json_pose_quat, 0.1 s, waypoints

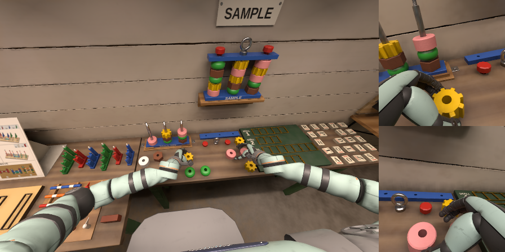R 406 -297 52, 29 49 -82, 86 -51 0, 62, tips 13 2 105, 18 77 106, 4 76 106. L 418 -36 19, 13 -56 -82, -97 -23 0, 45, tips 13 -10 104, 18 -71 105, 3 -65 105. Base. Head -6 46. Camera 89 -10 634, 67 -7 -74, -10 -99 0
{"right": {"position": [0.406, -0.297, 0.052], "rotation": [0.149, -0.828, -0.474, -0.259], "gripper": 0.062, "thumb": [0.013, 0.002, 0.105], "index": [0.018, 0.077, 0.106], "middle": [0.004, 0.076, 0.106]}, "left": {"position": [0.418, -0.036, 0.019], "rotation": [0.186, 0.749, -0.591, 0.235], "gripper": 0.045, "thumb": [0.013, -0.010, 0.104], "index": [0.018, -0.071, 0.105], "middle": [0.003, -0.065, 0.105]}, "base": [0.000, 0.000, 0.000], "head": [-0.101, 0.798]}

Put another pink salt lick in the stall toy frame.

{"right": {"position": [0.406, -0.296, 0.053], "middle": [0.004, 0.077, 0.106]}, "left": {"position": [0.418, -0.036, 0.039], "rotation": [0.188, 0.750, -0.589, 0.235], "gripper": 0.030, "thumb": [0.014, -0.031, 0.100], "index": [0.017, -0.054, 0.104], "middle": [0.003, -0.057, 0.103]}, "head": [-0.093, 0.792]}
